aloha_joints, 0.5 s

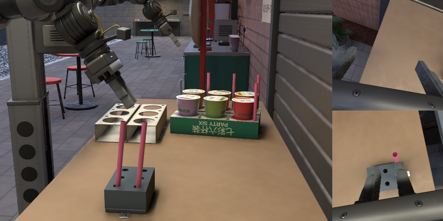R joints 105 123 -93 111 -69 -2 -93, 265 -695 266, 54 -9 -84, -18 -98 -1, 26. L joints 115 76 -113 121 -57 -18 -55, 533 450 307, 61 -5 -79, -9 -100 0, 104. Torso joints 782. Base. Camera 252 -1611 469, 10 97 -24, 99 -11 0
[1.998, 1.325, -1.978, 2.107, -1.001, -0.319, -0.959, 0.94, 1.829, 2.151, -1.619, 1.942, -1.197, -0.041, -1.620, 0.23, 0.782, 0.000, 0.000, 0.000]

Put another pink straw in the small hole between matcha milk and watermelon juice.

[1.999, 1.324, -1.978, 2.108, -1.002, -0.320, -0.958, 0.94, 1.826, 2.174, -1.658, 1.896, -1.162, -0.035, -1.683, 0.23, 0.782, 0.000, 0.000, 0.000]
